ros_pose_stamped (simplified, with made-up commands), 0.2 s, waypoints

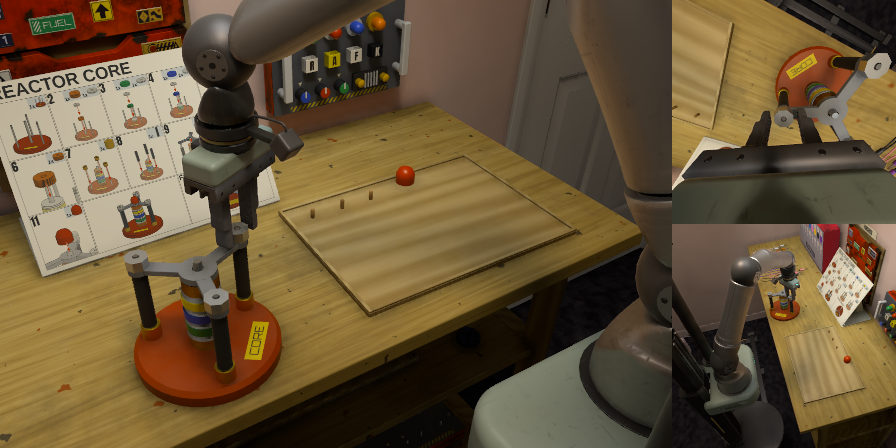R 409 355 1012, 0 0 -100, -48 88 0, 37. Base. Camera -211 582 1479, 70 -42 -58, -51 -86 1
pose: {position: {x: 0.4095, y: 0.3554, z: 1.0119}, orientation: {x: -0.248, y: 0.969, z: 0.001, w: 0.001}}
gripper: {position: 0.0374}
base: {forward: 0.0000, left: 0.0000, turn_left: 0.000}

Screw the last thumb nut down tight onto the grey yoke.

pose: {position: {x: 0.4096, y: 0.3554, z: 1.0117}, orientation: {x: -0.160, y: 0.987, z: 0.000, w: 0.001}}
gripper: {position: 0.0004}
base: {forward: 0.0000, left: -0.0002, turn_left: 0.000}
